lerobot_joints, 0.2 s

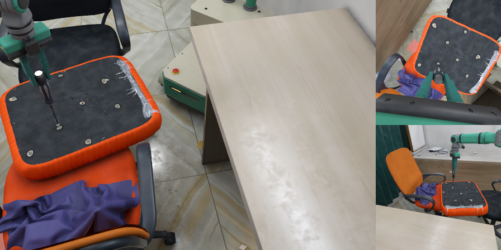R joints 22 83 -90 41 84 -83 123, 862 -34 877, 4 0 -100, -97 25 -4, 35. Camera 1284 775 1684, -51 -33 -79, -55 83 1
{"j1.pos": 21.6, "j2.pos": 83.0, "j3.pos": -89.6, "j4.pos": 40.6, "j5.pos": 84.4, "j6.pos": -83.0, "j7.pos": 123.4, "grip.pos": 27}

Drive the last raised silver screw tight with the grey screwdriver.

{"j1.pos": 21.5, "j2.pos": 83.7, "j3.pos": -91.2, "j4.pos": 40.2, "j5.pos": 86.4, "j6.pos": -82.6, "j7.pos": 93.6, "grip.pos": 20}
